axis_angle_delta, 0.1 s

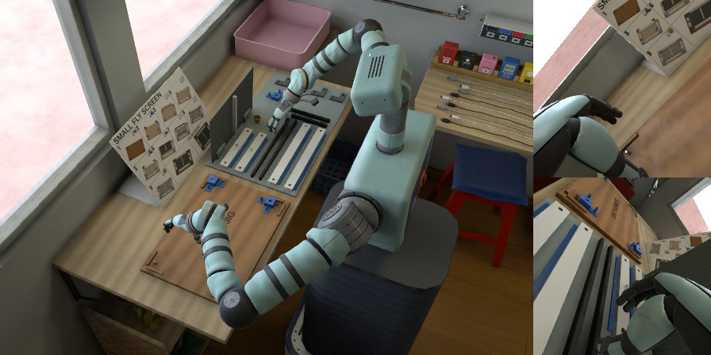R 462 -341 80, 8 -2 -100, 43 90 2, 45, tips 12 10 105, 18 68 105, 3 69 105. L 516 252 131, 10 -1 -99, -99 0 -10, 81, tips 13 10 103, 18 -89 104, 3 -90 105. Base. Camera -74 952 1384, 28 -60 -75, -91 -41 0

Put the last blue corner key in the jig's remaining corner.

right position: 1.8 -4.7 0.0; rotation: -0.06 -0.05 1.00 9.1; gripper: 4.6; thumb: 0.0 -0.1 0.0; index: 0.0 0.1 0.0; middle: 0.0 0.0 0.0
left position: 0.0 0.0 0.0; rotation: 0.98 0.17 0.10 0.1
